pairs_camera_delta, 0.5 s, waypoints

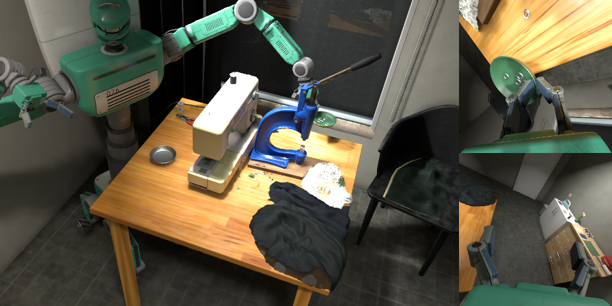R -499 -91 1217, 69 68 -24, -53 25 -81, 116. L 376 -177 1938, 28 87 41, -73 -9 68, 5. Base. Camera 1232, 5 -75 -66

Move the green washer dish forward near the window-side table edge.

R: position x=-5 y=+1 z=+0 rotation rx=+0.0 ry=+0.1 rz=+0.0 | L: position x=-3 y=-3 z=-3 rotation rx=-0.2 ry=+0.2 rz=-0.2 grip=-5 | base forward=+8 left=+4 turn_left=-1.5
